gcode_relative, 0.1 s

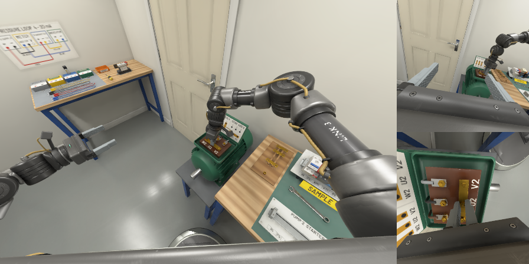R 583 -105 75, -1 0 -100, -85 53 1, 12. L 490 348 263, 71 -71 -7, -70 -71 4, 110. Camera 129 -3 659, 68 -3 -74, -4 -100 0

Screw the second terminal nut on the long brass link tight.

T1 G91 G1 X-0.4 Y-0.1 Z-0.2 A0.0 B0.0 C-11.4 S0.0
